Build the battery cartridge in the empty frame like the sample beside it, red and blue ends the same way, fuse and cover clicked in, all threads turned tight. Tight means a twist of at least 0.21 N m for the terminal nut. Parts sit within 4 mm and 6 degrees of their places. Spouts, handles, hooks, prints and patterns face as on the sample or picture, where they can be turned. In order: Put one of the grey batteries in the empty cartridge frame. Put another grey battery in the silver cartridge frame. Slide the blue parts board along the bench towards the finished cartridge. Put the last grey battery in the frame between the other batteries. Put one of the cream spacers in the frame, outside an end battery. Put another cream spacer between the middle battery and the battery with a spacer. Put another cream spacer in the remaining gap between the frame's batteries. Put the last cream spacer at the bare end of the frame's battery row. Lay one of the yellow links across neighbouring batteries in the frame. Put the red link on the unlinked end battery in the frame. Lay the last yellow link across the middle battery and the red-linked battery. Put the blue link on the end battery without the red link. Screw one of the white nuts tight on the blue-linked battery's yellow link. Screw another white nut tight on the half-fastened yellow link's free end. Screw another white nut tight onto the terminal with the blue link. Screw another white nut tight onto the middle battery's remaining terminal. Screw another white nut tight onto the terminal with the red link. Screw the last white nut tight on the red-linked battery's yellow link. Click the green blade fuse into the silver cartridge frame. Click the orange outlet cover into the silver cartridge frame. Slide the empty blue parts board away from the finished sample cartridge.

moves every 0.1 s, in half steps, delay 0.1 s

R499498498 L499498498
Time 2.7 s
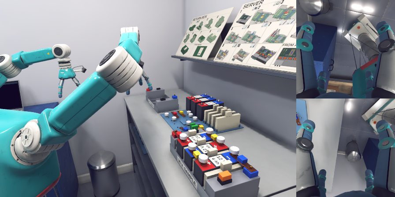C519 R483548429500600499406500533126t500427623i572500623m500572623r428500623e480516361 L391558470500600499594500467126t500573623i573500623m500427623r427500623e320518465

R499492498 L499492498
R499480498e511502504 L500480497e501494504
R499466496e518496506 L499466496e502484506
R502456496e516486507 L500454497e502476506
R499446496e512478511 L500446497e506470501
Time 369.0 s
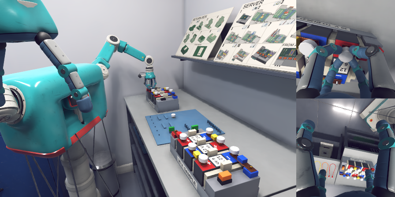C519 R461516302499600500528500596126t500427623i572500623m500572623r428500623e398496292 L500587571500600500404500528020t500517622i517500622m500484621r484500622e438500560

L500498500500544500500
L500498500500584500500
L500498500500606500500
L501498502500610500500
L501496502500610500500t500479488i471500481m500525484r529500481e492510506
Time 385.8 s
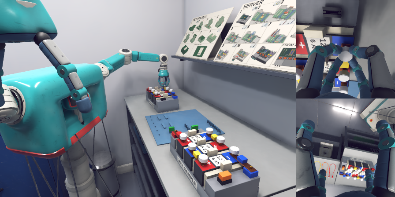C519 R461516301499600500528500596126t500427623i572500623m500572623r428500623e398496292 L528586579500600500543500590020t500517622i517500622m500484623r484500623e458524563

hold
hold
hold
L498498501500544500500
L498498501500586500500
L498498501500604500500
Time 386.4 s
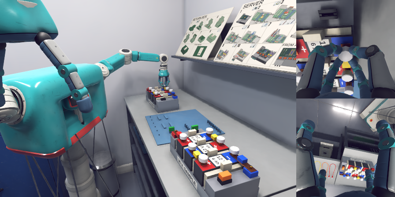C519 R461516301499600500528500596126t500427623i572500623m500572623r428500623e398496292 L528586579500600500561500579020t500517622i517500622m500484623r484500623e458524563

L498498501500604500500
L500498503500606500500
L500498503500606500500
L498498501500606500500
L500498500500604500500
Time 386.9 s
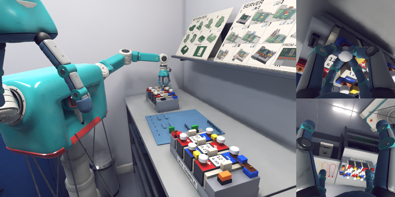C519 R461516301499600500528500596126t500427623i572500623m500572623r428500623e398496292 L528586579500600500600500495020t500517622i517500622m500484623r484500623e458524563

L500498500500606500500
L500498500500606500500
L500498500500606500500
L500498500500606500500
L500498500500606500500
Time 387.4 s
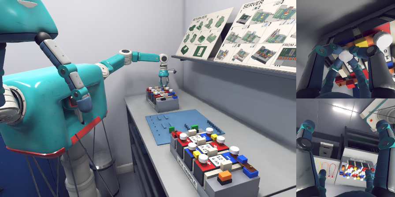C519 R461516301499600500528500596126t500427623i572500623m500572623r428500623e398496292 L528586579500600500552501415020t500517622i517500622m500484623r484500623e458524563

L500498500500606500500
L499498498498606501500
L499498498498604501500
L499498498500604500500
L499498498499606498500
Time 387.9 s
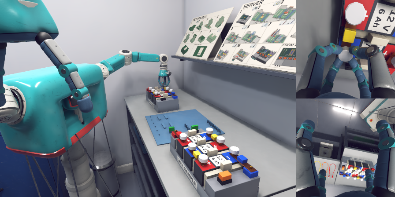C519 R461516302499600500528500596126t500427623i572500623m500572623r428500623e398496292 L528586579500600500460500408020t500517622i517500622m500484623r484500623e458525564

L499498498498606501500
L499498498498598501500
L499498498500564500500
hold
hold
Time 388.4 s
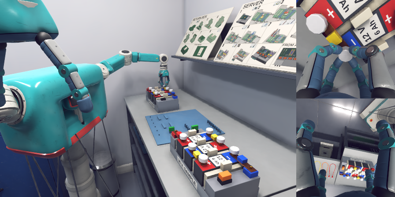C519 R461516301499600500528500596126t500427623i572500623m500572623r428500623e398496292 L528586579500600500408500462020t500517622i517500622m500484623r484500623e458525564

hold
Lt500492497i489501495m500512495r512501495
Lt500499500i499500500m500501500r501500500
Lt500502500i501500500m500499500r499500500
L497500500498490501500t500503500i503500500m500498500r498500500
L497500500500450500500t500504499i503500499m500497499r497500499
L497502500500408500500
L498500501500386500500t500501500i501500500
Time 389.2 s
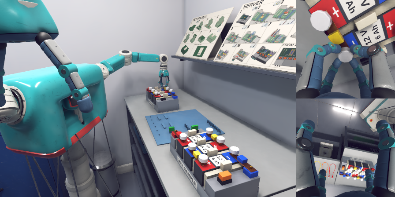C519 R461516301499600500528500596126t500427623i572500623m500572623r428500623e398496292 L528586579500600500419500441027t500521622i520500622m500480623r481500623e458525564

L500500500500382500500
L500500500502380499500m500498500r497500500e502494499
L500500500502380499500t500501500i501500500
L503498500500380497500i501500500m500498500
L511498501500378497500t500501500
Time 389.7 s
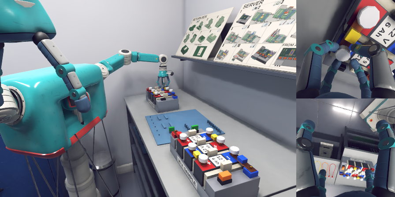C519 R460516301499600500528500596126t500427623i572500623m500572623r428500623e398496292 L526587579498600500514501401030t500522622i528500624m500478623r478500623e458525564

L520498502502376496500i491500498
L528498508504374492500t500502501i485500497
L510504502499376498500i493500499
L494496499500378500500i499500500
L494494499500380500500
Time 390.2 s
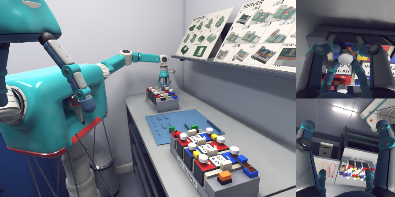C519 R462516302499600500528500596126t500427623i572500623m500572623r428500623e398496292 L528587579500600500595500469032t500523623i521500622m500477623r477500623e458525563

L500498500502380499500
L508498501502378499500
L518498503502378496500t500493498
L522500508503376495500t500487497r499500501
L504502502500376500500t500497499
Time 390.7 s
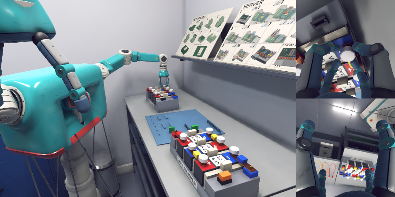C519 R461516301499600500528500596126t500427623i572500623m500572623r428500623e398496292 L528587579500600500572500570033t500524623i522500623m500477623r479500622e458524563

L494496499500378500500
L494496499500380500500
L500500500500380500500i501500501
L507498499502378499500
L515498503502378496500r506500498
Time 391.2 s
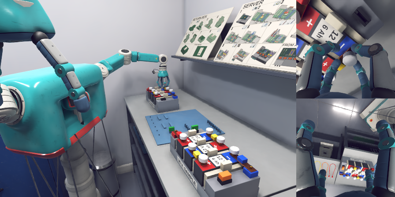C519 R460516301499600500528500596126t500427623i572500623m500572623r428500623e398496292 L525587579498600500471500596032t500523623i523500623m500477623r469500625e458524563

L522500508503376495500m500499501r513500497
L504504502500378500500r505500499e503494497
L496496498502386499500r501500500
L496494501502428499500
L498500501500472500500
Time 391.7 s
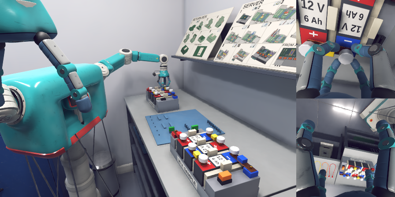C519 R461516301499600500528500596126t500427623i572500623m500572623r428500623e398496292 L528587579500600500402500522032t500523623i523500624m500477623r477500623e459523563

hold
L500498500
Lt500497501i495500500m500505500r504500500
Lt500496501i494500500m500506500r505500500
Lt500495500r505500500
Lt500494500i492500499m500501499r501500500
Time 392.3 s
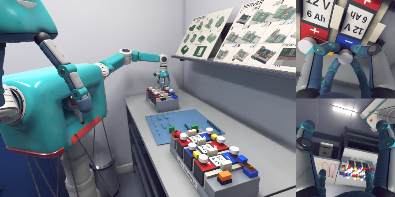C519 R461516301499600500528500596126t500427623i572500623m500572623r428500623e398496292 L528587579500600500401500517029t500521624i523500624m500479624r479500623e458523563

Lt500494499i491500498
Lt500495500
Lt500499500i492500499
Lt500498499i498500499m500503499r503500499
Lt500488493i484500491m500518492r518500491
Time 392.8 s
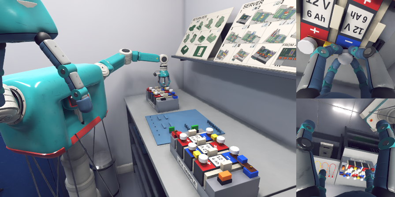C519 R461516301499600500528500596126t500427623i572500623m500572623r428500623e398496292 L528587579500600500401500517024t500516624i516500624m500478624r479500624e458523563

Lt500478487i471500480m500531482r531500481
L500498500500508500500t500473481i464500471m500537473r537500472
L500498500500546500500r536500473
L501498502500586500500
L501498502500608500500t500475482i466500473
L502498499500612500500
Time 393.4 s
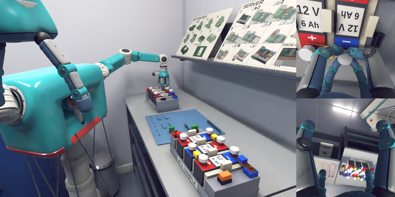C519 R461516301499600500528500596126t500427623i572500623m500572623r428500623e398496292 L528587579500600500411499546019t500513622i514500622m500480623r481500623e458523563

L502496499498614501500
L502496496498614501500
L501498494497614500500
L501496494497614500500
L499496493498612501500
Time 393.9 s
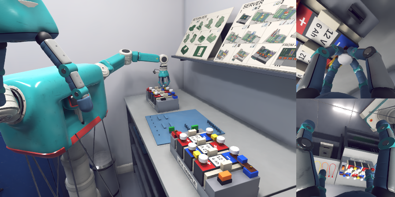C519 R461516302499600500528500596126t500427623i572500623m500572623r428500623e398496292 L528587580500600501493499600019t500513622i514500622m500481623r481500623e458524563

L498496491500612500500
L496496493498614501500
L495496491498614501500
L495496491498614501500
L492496491498614501500
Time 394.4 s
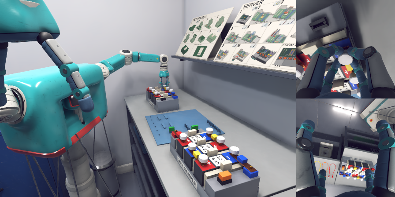C519 R462516302499600500528500596126t500427623i572500623m500572623r428500623e398496292 L529587580501600501581499558019t500514623i514500623m500481623r481500623e458525563

L491496492500614503500
L489496493500614503500
L489496493500614503500
L488496494500614503500
L487496497500614503500
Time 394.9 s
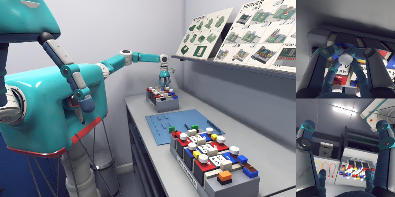C519 R462516302498600500528500596126t500427623i572500623m500572623r428500623e398496292 L529587580501600500592499460019t500514622i514500623m500481623r482500622e458525563

L487496497500612503500
L487496500500612503500
L488496502500612503500e499492498
L488496502501612502500
L490496503501614502500
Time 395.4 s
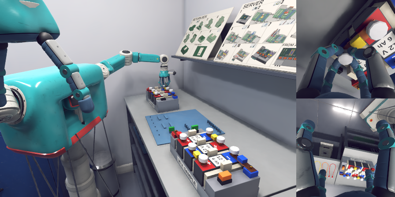C519 R462516301499600500528500596126t500427623i572500623m500572623r428500623e398496292 L529587579500600500514500401019t500513622i514500623m500481623r482500622e459525563

L491496505501614502500
L491496505501612502500
L492496506501612502500
L494496505501604502500
L497496505500566500500
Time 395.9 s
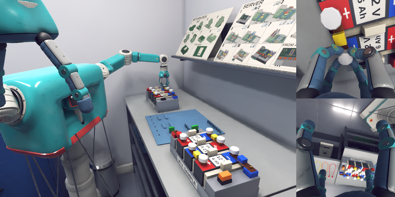C519 R461516301499600500528500596126t500427623i572500623m500572623r428500623e398496292 L528587579500600500422500437019t500513622i514500623m500481623r482500623e458525564

L497496505500526500500
hold
hold
L498498501500500500500
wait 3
Lt500478485i470501478m499532479r531501479
L498496504t500490495i486500493m499515494r515500494
Lt500501500i501500500m500500501r500500501
L498496504500490500500t500502500i502500500m500498500r498500500
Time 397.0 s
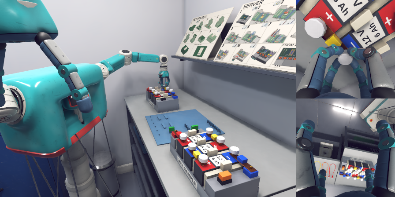C519 R461516301499600500528500596126t500427623i572500623m500572623r428500623e398496292 L528587579500600500407500462020t500514622i514500623m500480623r481500623e458525564

L498498504500450500500t500503499i502500499m500497499r497500499
L497498503500408500500t500503499i503500499m500497499r496500499
L498498501500388500500t500507500i506500500m500496500r496500500
L498498501500382500500t500506501i506500500r499500500
L500498500500380500500i505500500m500499500
